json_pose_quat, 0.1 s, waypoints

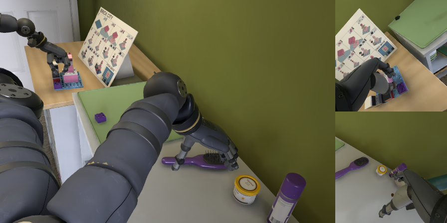R 369 -449 1051, 0 0 -100, 88 -48 0, 96, tips 15 -12 123, 21 106 124, 4 106 125, -13 107 122, -28 104 102. L 467 421 891, 0 0 -100, -92 38 0, 15, tips 15 -33 124, 24 -61 125, 6 -64 127, -10 -40 66, -22 -39 60. Base. Camera -37 -701 1492, 62 56 -56, 71 -70 9
{"right": {"position": [0.369, -0.449, 1.051], "rotation": [0.000, -0.859, -0.512, -0.003], "gripper": 0.096, "thumb": [0.015, -0.012, 0.123], "index": [0.021, 0.106, 0.124], "middle": [0.004, 0.106, 0.125], "ring": [-0.013, 0.107, 0.122], "little": [-0.028, 0.104, 0.102]}, "left": {"position": [0.467, 0.421, 0.891], "rotation": [0.000, 0.556, -0.831, -0.001], "gripper": 0.015, "thumb": [0.015, -0.033, 0.124], "index": [0.024, -0.061, 0.125], "middle": [0.006, -0.064, 0.127], "ring": [-0.010, -0.040, 0.066], "little": [-0.022, -0.039, 0.060]}, "base": [0.000, 0.000, 0.000]}

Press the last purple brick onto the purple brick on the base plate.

{"right": {"position": [0.370, -0.450, 1.051], "rotation": [0.001, -0.859, -0.512, -0.002]}, "left": {"position": [0.493, 0.381, 0.911], "rotation": [0.002, 0.549, -0.836, -0.001], "gripper": 0.038, "thumb": [0.015, -0.019, 0.124], "index": [0.024, -0.075, 0.125], "middle": [0.007, -0.076, 0.125], "little": [-0.021, -0.039, 0.060]}, "base": [-0.001, 0.000, 0.000]}
